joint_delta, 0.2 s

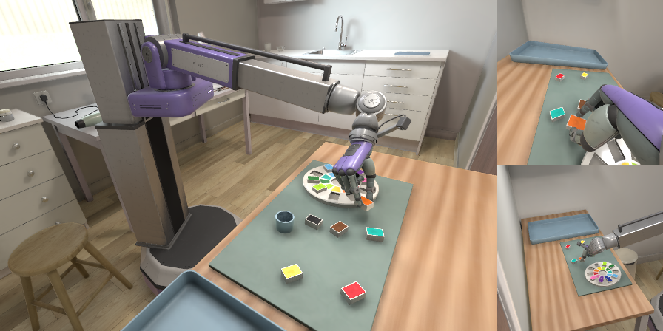R joints 22 80 267 -45 -79 134, 720 -427 869, 31 -33 -89, -75 -66 -2, 3, tips 15 30 122, 16 64 122, 7 32 71, -8 28 65, -17 31 56. Torso joints 671. Base. Camera 587 -959 1245, -22 85 -48, 97 22 -6

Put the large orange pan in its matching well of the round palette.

R475501511515411585497t501512496i502488497m500500500r500500500l500500500 B500500500
